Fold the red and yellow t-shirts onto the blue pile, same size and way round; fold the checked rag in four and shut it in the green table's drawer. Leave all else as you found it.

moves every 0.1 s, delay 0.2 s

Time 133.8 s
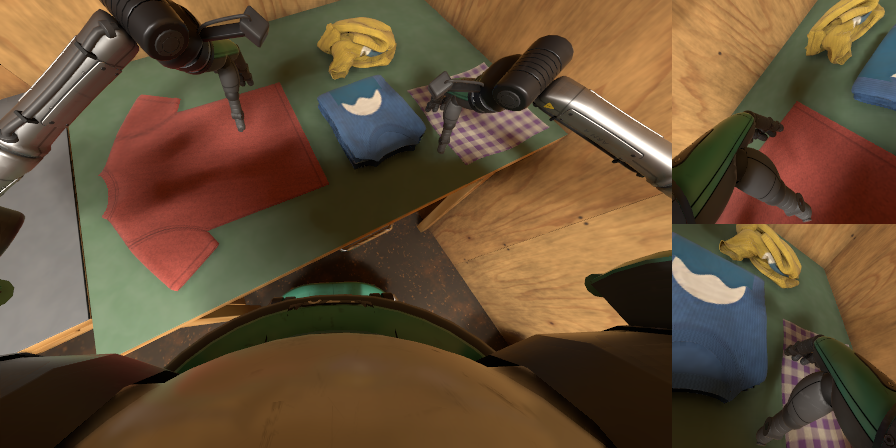C568 R561601348501600500496500600096t515488623i521606624m504606625r487607622l472604602e621557261 L458584348500600501505501400096t515512623i521394624m504394625r487393622l472396602e395560271 E498560

hold
E501490
E503465
E506435
E508412
E508410
E506431
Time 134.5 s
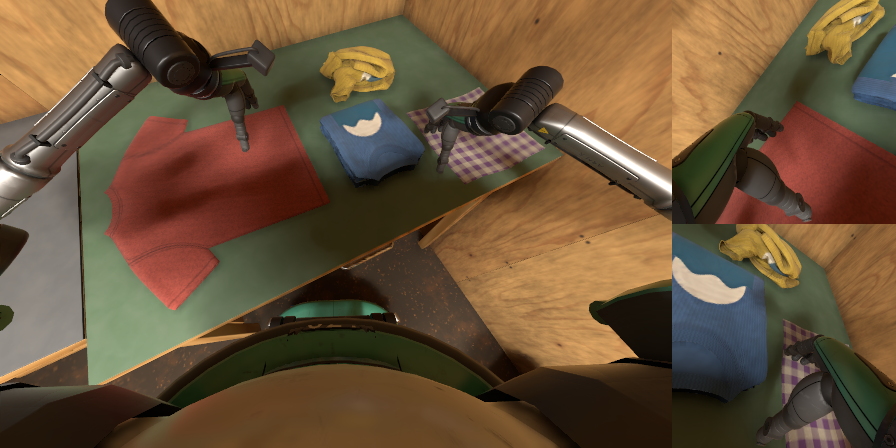C562 R562602346501600500497500600096t515488623i521606624m504606625r487607622l472604602e621558259 L459585346500600501504501400096t515512623i521394624m504394625r487393622l472396602e395562270 E498554

hold
hold
hold
hold
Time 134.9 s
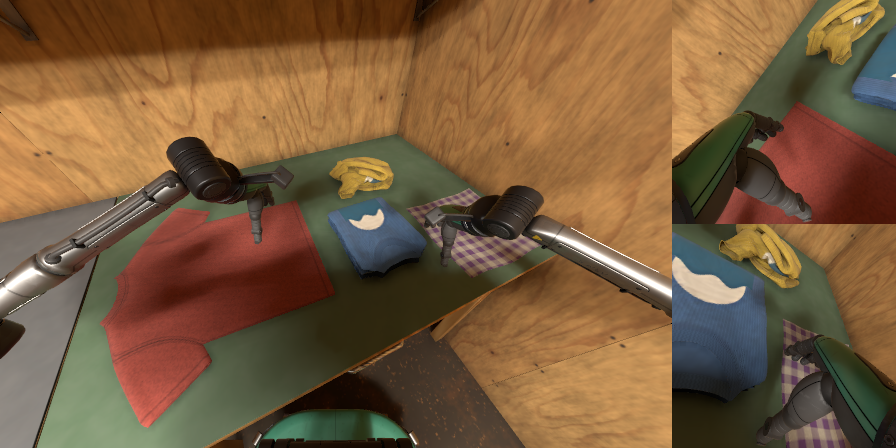C544 R565607340501600500500500600096t515488623i521606624m504606625r487607622l472604602e622563251 L462590343500600501501501400096t515512623i521394624m504394625r487393622l472396602e396566268 E500536

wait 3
E510502
E535506
E569513
E602519
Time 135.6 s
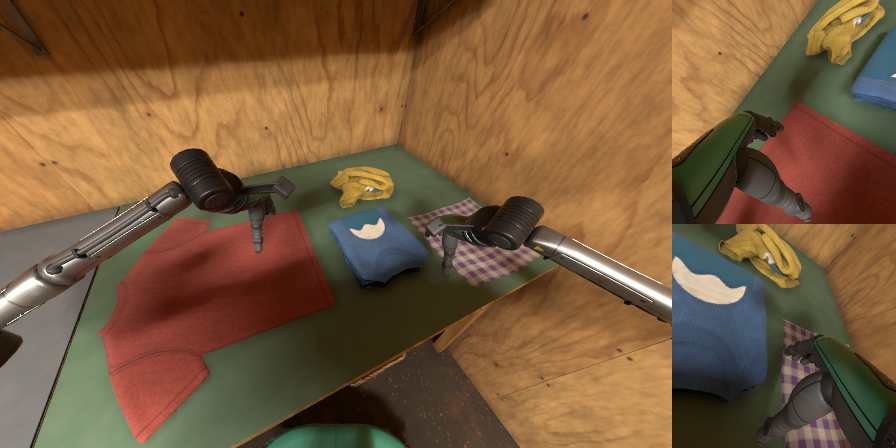C543 R566607339501600500501500600096t515488623i521606624m504606625r487607622l472604602e622563250 L463590343500600501501501400096t515512623i521394624m504394625r487393622l472396602e397567269 E500535

E624523
E629524
E617522
E588517
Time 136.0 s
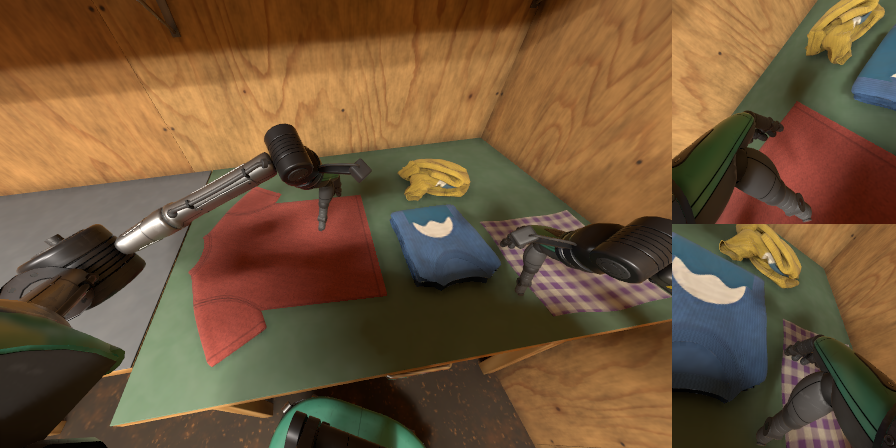C546 R599606313501600500534500594096t515488623i521606624m504606625r487607622l472604602e622562210 L503590351500600501467501406096t515512623i521394624m504394625r487393622l472396602e416566303 E520538

hold
hold
hold
hold
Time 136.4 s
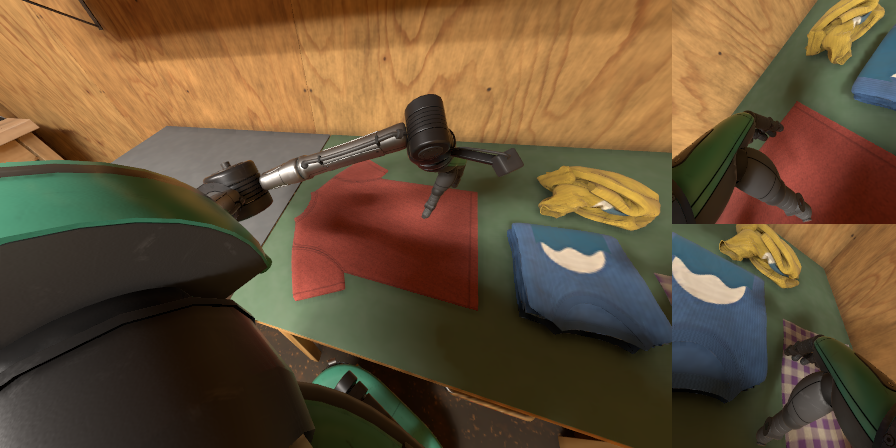C548 R623606268501600500569500572096t515488623i521606624m504606625r487607622l472604602e603562165 L551589342500600500432501427096t515512623i521394624m504394625r487393622l472396602e452566333 E544543

hold
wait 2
E497500
E483501
E460503
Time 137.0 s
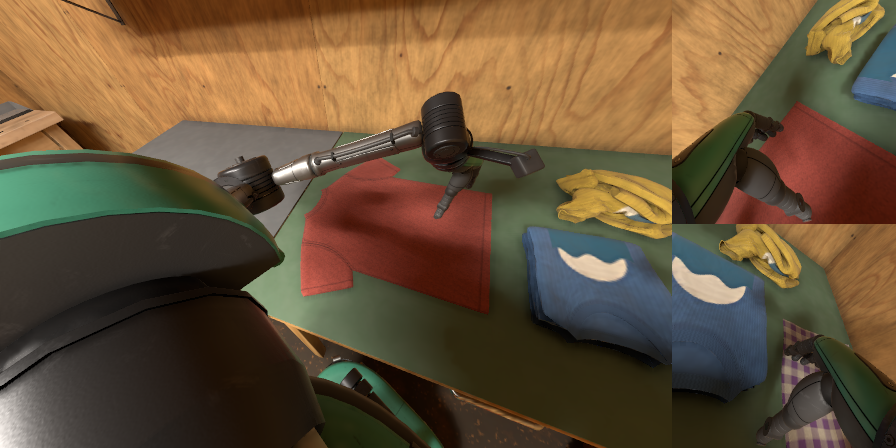C548 R624606265501600500571500570096t515488623i521606624m504606625r487607622l472604602e601562162 L554589340500600500430501429096t515512623i521394624m504394625r487393622l472396602e455566335 E546543

E431505
E402507
E375509
E353511
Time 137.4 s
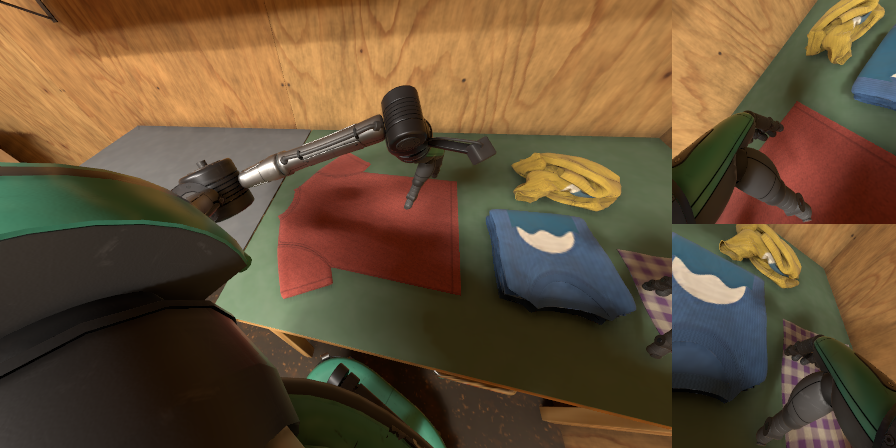C550 R617605285501600500558500581096t515488623i521606624m504606625r487607622l472604602e612561180 L535589348500600500443501418096t515512623i521394624m504394625r487393622l472396602e438565325 E536544

E336513
E326513
E322513
E324513
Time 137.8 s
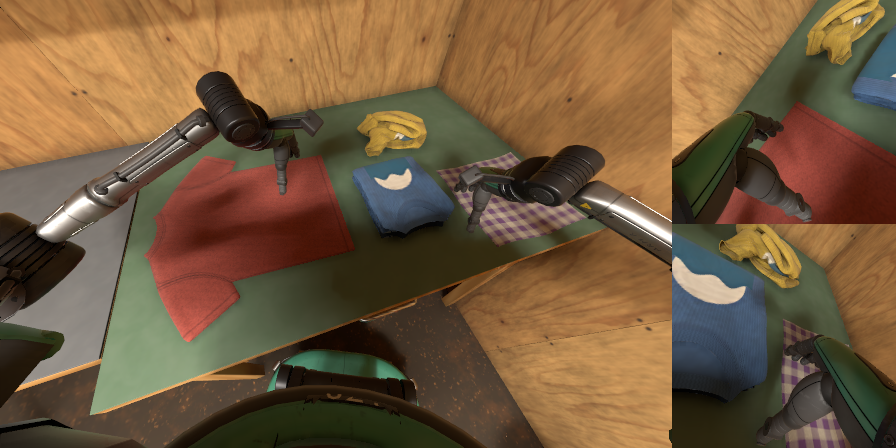C555 R567604341501600500502500600096t515488623i521606624m504606625r487607622l472604602e622560251 L464587346500600501499501400096t515512623i521394624m504394625r487393622l472396602e397563273 E501546

E333513
E348512
E369510
E394508
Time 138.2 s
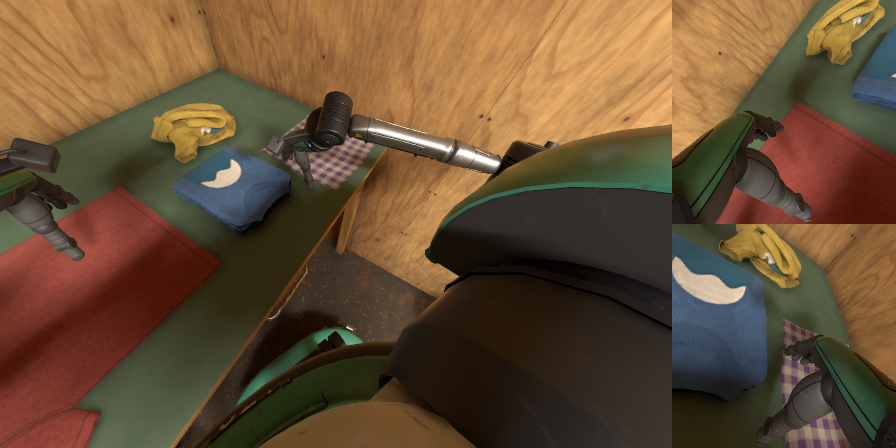C555 R480603357500600501435500576096t515488623i521606624m504606625r487607622l472604602e581559326 L399587293500600501566501424096t515512623i521394624m504394625r487393622l472396602e397563194 E459549

E424506
E455503
hold
hold
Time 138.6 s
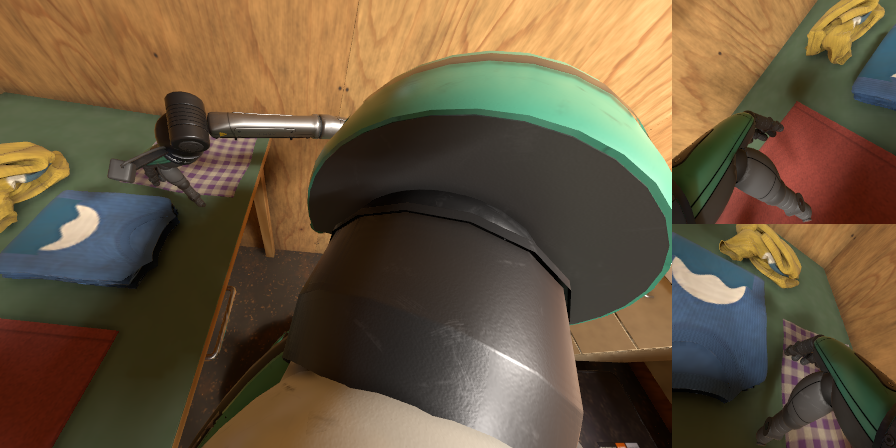C553 R429604336500600501409500541096t515488623i521606624m504606625r487607622l472604602e533560351 L384587243500600500592501460096t515512623i521394624m504394625r487393622l472396602e424563153 E434551

hold
hold
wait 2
R500492500 L500497500
R500483500 L500495500
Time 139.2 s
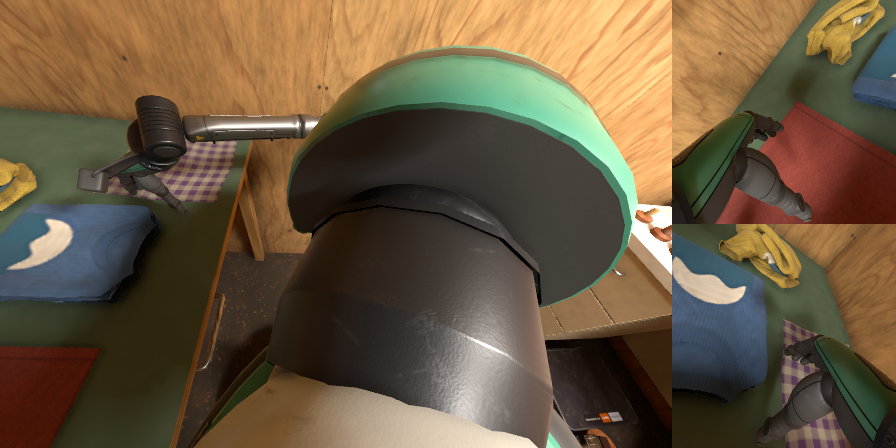C552 R425604332500600501407500537096t515488623i521606624m504606625r487607622l472604602e528560352 L383587238500600500593501464096t515512623i521394624m504394625r487393622l472396602e428563149 E431552

R500472500 L500491500
R500467499 L500489500
R499462499 L499486499
R498460499 L497484498
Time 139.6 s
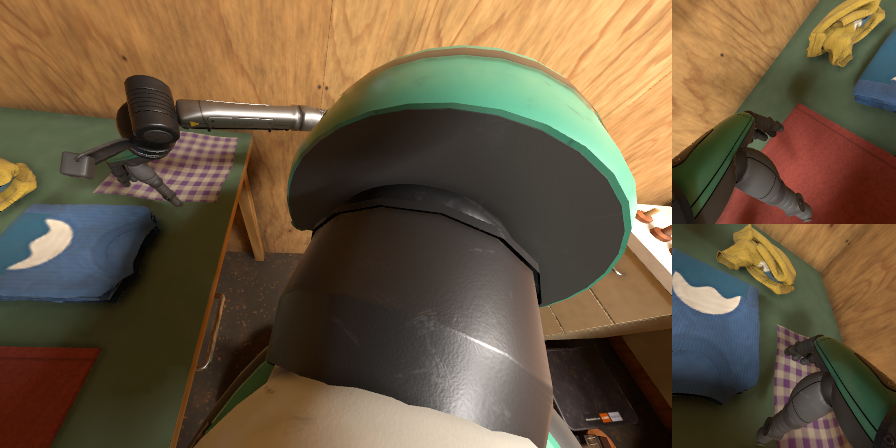C552 R424596332500600501407499537096t515488623i521606624m504606625r487607622l472604602e527558353 L383584238499600500593501464096t515512623i521394624m504394625r487393622l472396602e428563149 E431552

R493460497 L491482496
R487461495 L485482494
R483464494 L480483491
R481467493 L478483490
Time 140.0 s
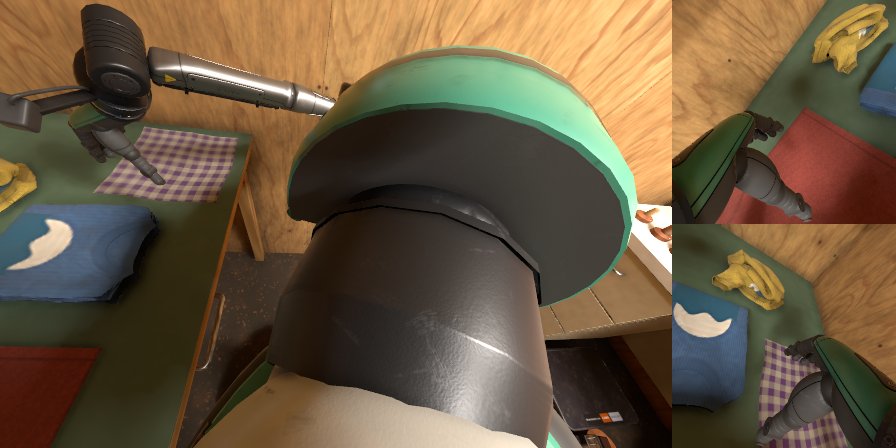C553 R422580331500600501407499537096t515488623i521606624m504606625r487607622l472604602e523555354 L381578237500600500593501464096t515512623i521394624m504394625r487393622l472396602e426561150 E431552

R483474493 L480486490
R487481494 L485489493
R493490497 L492494496
L497497499
